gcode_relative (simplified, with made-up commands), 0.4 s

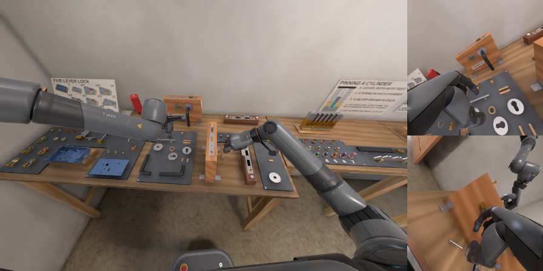R 543 -169 85, 34 23 -91, -13 97 20, 9, tips 17 28 108, 25 63 109, 6 44 75, -13 40 67. L 608 120 164, 0 0 -100, -99 -12 0, 25, tips 17 -18 123, 26 -75 125, 6 -44 74, -13 -40 67. Base. Camera 131 -6 612, 70 -5 -71, -7 -100 0

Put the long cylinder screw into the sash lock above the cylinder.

T1 G91 G1 X4.2 Y10.4 Z-30.0 A0.0 B-0.1 C0.1 S5.3
T1 M100 (thumb) 0.1 1.0 -1.3
T1 M100 (index) 0.0 -2.0 -0.5
T1 M100 (middle) 0.0 -1.0 -1.0
T1 M100 (ring) 0.0 -0.3 -1.0
T2 G91 G1 X0.0 Y0.0 Z0.0 A0.0 B0.0 C0.0 S25.6
